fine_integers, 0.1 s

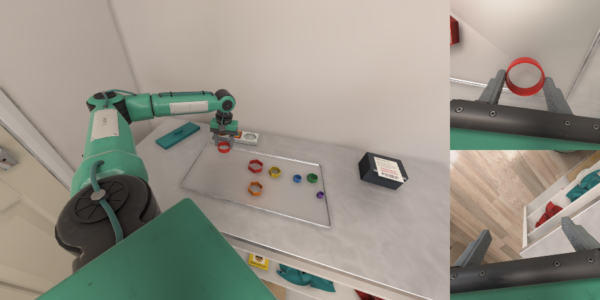R 430 -444 266, 0 0 -100, 0 100 0, 110. L 502 505 76, -1 -1 -100, -55 84 0, 59. Base. Head 48 41. Camera 110 63 553, 51 56 -65, 74 -67 0
43007,-44404,26584,2,-31401,-6,11000,50230,50478,7554,8916,-29969,52,5909,0,0,0,8361,7120

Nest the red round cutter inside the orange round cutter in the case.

42998,-44425,26545,0,-31403,-9,11000,53442,54534,7459,8933,-30050,-8,5531,-10,-6,-4,8348,7119
